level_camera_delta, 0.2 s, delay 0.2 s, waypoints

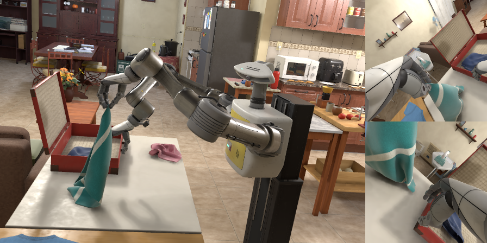R -236 622 1488, -5 100 -2, -95 -6 -30, 48, tips 13 18 134, 25 83 135, 7 83 135, -11 83 131. L -235 346 1265, -17 99 4, 95 17 -25, 0, tips 18 -47 132, 25 -63 135, 7 -63 135, -11 -58 131. Base. Camera 762, 3 29 96, 99 -11 0

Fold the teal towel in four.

R504498504500500500501t500501500i500500500m500500500r500500500 L496464524500500501501t500490496i499509497m500504498 B500500500
